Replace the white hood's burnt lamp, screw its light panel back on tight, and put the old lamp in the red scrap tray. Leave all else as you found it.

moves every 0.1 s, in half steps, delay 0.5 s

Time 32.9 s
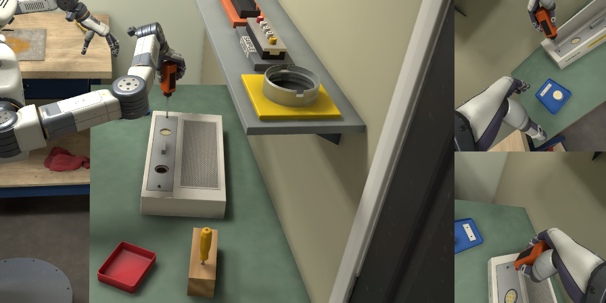C535 R470737689501600500560499580035t520522624i521573625m504572625r488570621l472568609e452701587 L403739730501600500400501491096t515512623i521394624m504394625r487393622l472396602e300710732

hold
hold
hold
hold
hold
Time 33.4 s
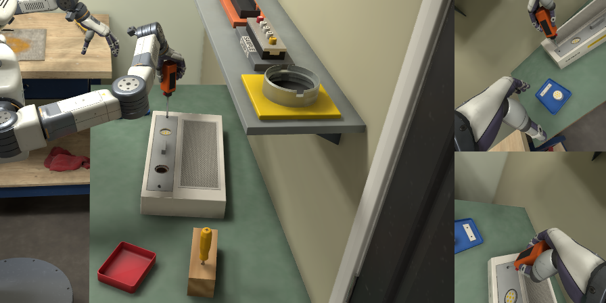C535 R470737689501600500560499580035t520522624i521573625m504572625r488570621l472568609e452701587 L403739730501600500400501491096t515512623i521394624m504394625r487393622l472396602e300710732

R503516500
hold
hold
hold
hold
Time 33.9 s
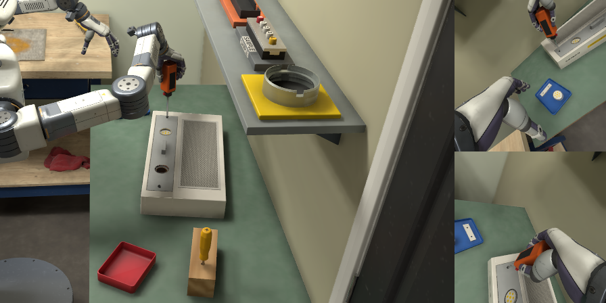C535 R470737689501600500560499580035t520522624i521573625m504572625r488570621l472568609e452701587 L403739730501600500400501491096t515512623i521394624m504394625r487393622l472396602e300710732

R501500498
R501484498
R503456500
R500430500
R497428500e486458504
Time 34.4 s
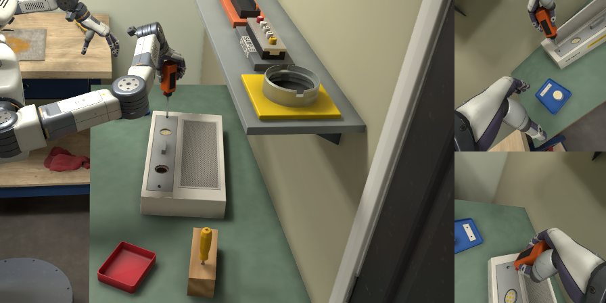C535 R470737689501600500560499580035t520522624i521573625m504572625r488570621l472568609e452701587 L404739730501600500400501491096t515512623i521394624m504394625r487393622l472396602e300710732

R496448499e487458503
R500474500e492470501
Re496486499
R500498500
Rt500535487i499479494
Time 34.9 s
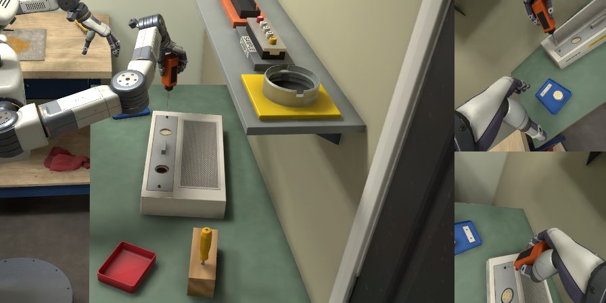C535 R470728689500600499560500580035t519522624i521573626m504572625r488570621l472568609e451697588 L404739730500600500400500491096t515512623i521394624m504394625r487393622l472396602e300710732

hold
hold
B500499499
B499493496
R501498498 B496480489
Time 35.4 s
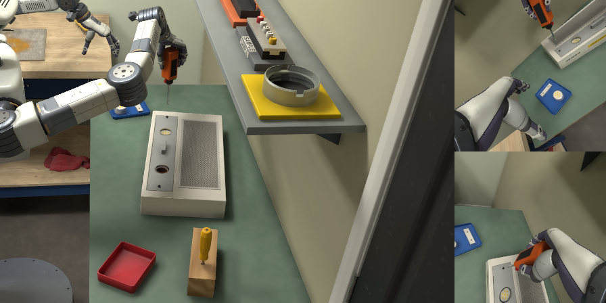C535 R470724689500600499560500580035t519522624i521573626m504572625r488570621l472568609e449691588 L404739730500600500400500491096t515512623i521394624m504394625r487393622l472396602e299710732

B493465481
B492453474
B491444469
B491439467
B492439467
